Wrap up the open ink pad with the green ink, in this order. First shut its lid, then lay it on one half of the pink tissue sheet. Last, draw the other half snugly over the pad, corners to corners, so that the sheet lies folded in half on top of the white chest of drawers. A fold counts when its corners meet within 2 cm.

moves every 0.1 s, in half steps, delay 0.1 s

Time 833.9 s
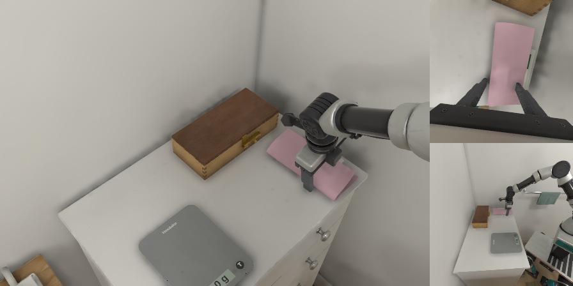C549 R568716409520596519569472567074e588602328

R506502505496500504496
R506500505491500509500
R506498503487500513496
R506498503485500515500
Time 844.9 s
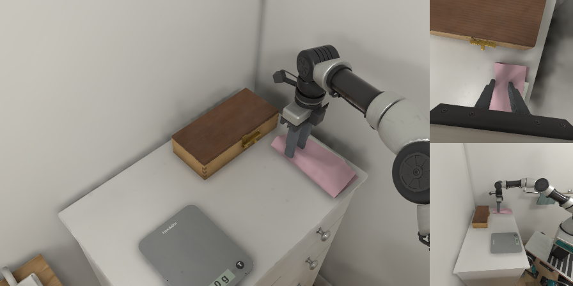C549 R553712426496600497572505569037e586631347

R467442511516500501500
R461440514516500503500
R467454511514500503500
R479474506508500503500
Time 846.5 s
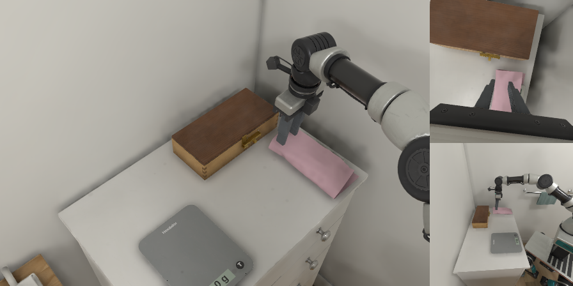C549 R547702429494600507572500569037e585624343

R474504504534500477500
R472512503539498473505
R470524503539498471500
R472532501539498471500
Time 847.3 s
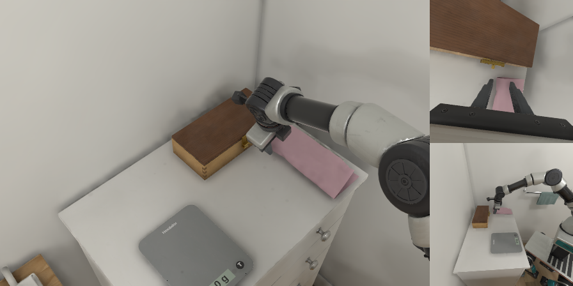C549 R540709429520589540565458563046e572612333

R505532507502500498500
R513520511493500507497
R518512518487500513500
R520508520484500517497
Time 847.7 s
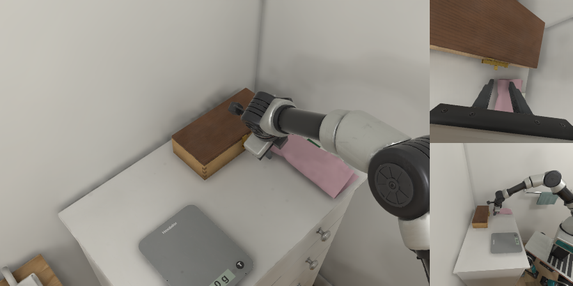C549 R541714430521589541565456562043e568614333

R520506520482500518500
R520504520482500518500
R517502516487500515500
hold
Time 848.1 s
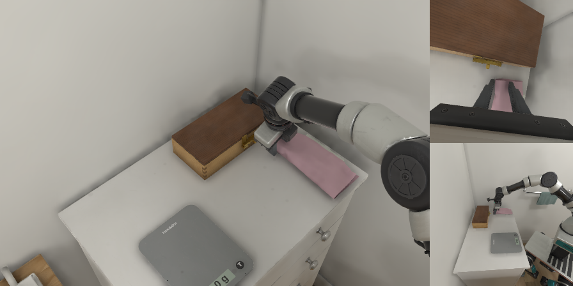C549 R544715434512594532569469566040e577618338

hold
R500500500500500502497
hold
R500500500
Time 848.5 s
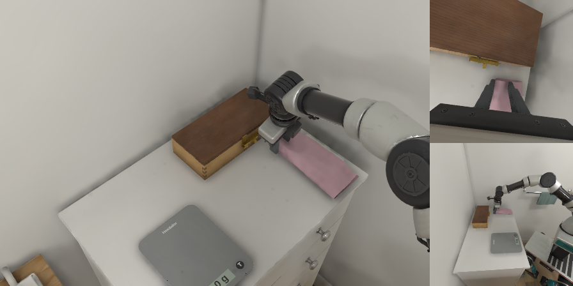C549 R545715434510595531569471566037e578619339

hold
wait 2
R504506502493500505500
R505510507487500511497
R509514509482500516500
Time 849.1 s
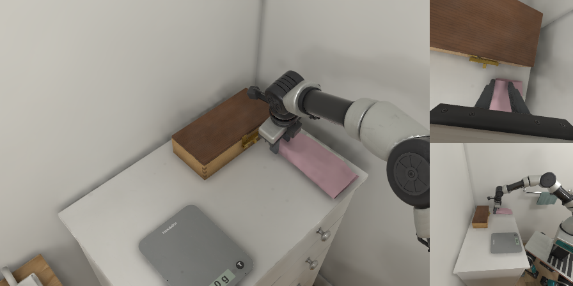C549 R545715434509595530569473567037e578619339

R509516509480500520495
R509518509480500522500
R509518509480500522500
R507512507484500517500
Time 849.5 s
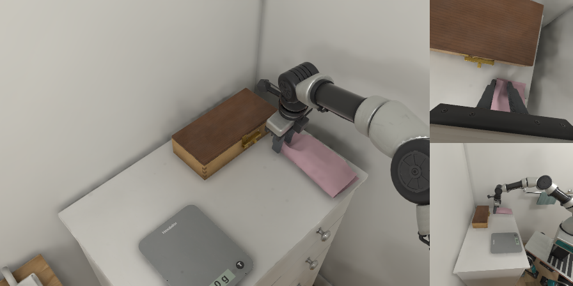C549 R546717435499598520572487569032e583625343

hold
hold
R500502500500500502497
hold
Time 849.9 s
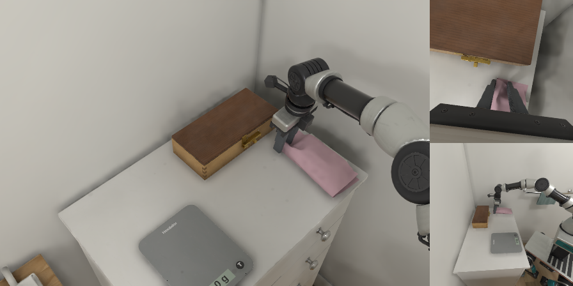C549 R547719436493599515572495569031e586630346

hold
hold
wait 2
R498496500498500502500
R496486498496500502505
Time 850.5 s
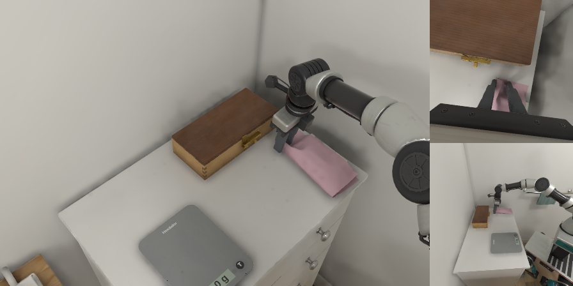C549 R547719436493599515572495569030e586630346

R496470498496500504500
R494454495496500504504
R495434493
R495422491498500502508
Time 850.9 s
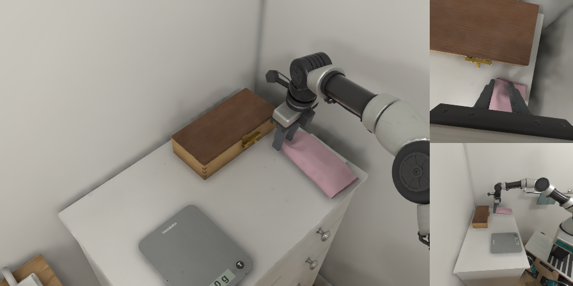C549 R546714436491599513572498569039e586630346

R489418483498500500500
R487420471496500496512
R481422448493500493500e494456477
R478422428491500491511e495442467
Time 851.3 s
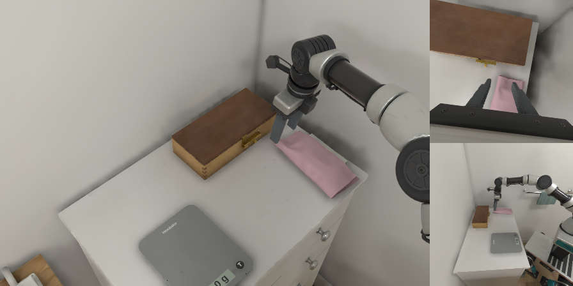C549 R545702433491599512572498569059e585625344

R477430403489500491500e504426456
R476442387487500491510
R475454377487500491500
R477464379487500493505
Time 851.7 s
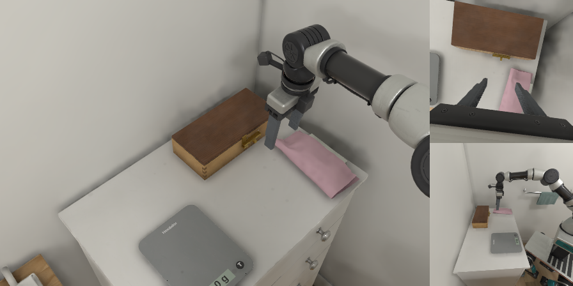C549 R541691418496600506572498569080e585615338

R481472396489500493500
R485478418
R491486447494500497500
R495492469
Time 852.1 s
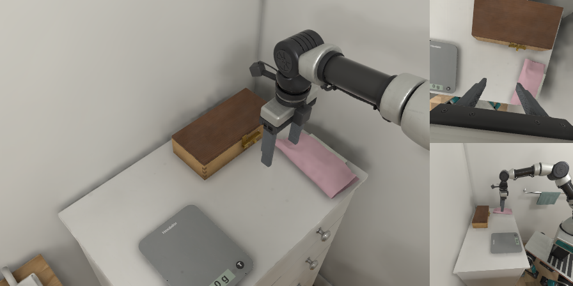C549 R538687403500600501572499569085e586604329

hold
hold
hold
hold
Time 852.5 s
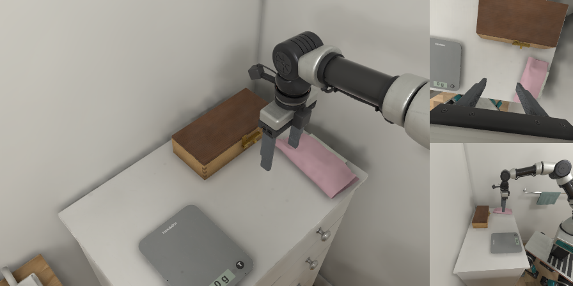C549 R538686400500600500572500569085e586602327

hold
hold
hold
hold
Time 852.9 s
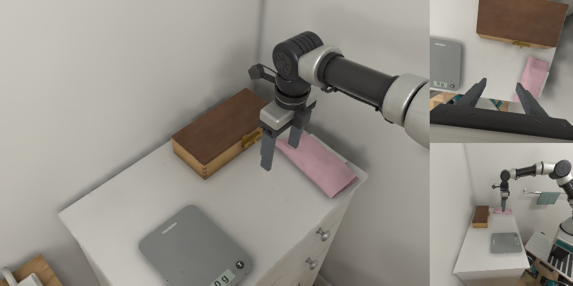C549 R538686400500600500572500569085e586602328

hold
hold
hold
hold
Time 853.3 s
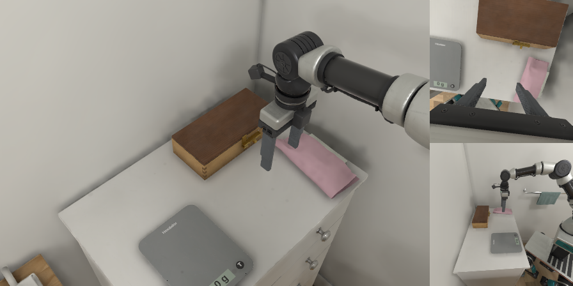C549 R538686400500600500572500569085e586602328

done
